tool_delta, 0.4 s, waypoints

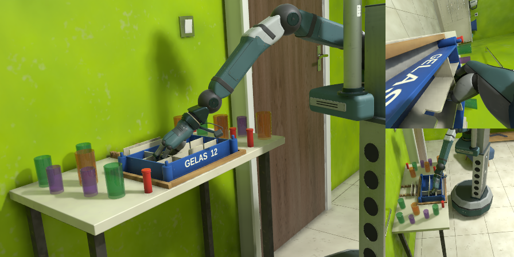R -121 383 1251, -47 83 30, -62 -7 -78, 11, tips 15 34 125, 21 59 125, 4 61 125. Base. Camera 411, -2 22 98, 100 8 0

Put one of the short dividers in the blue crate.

R492500488500500500503t500499500i500504500m500500500 B500500500
